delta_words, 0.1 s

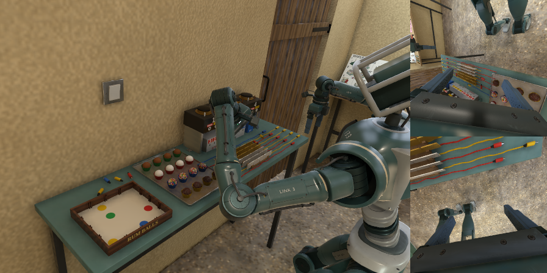R 555 554 1288, 1 100 0, 67 -1 74, 110. L 178 463 935, 46 78 42, -64 62 -45, 110. Base. Camera 731, 4 45 89, 100 -10 0

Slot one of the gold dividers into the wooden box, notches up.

R right 0 tipaway 0 L right 39 down 12 away 52 tipaway 2 cw 14 tipleft 5 B500500500
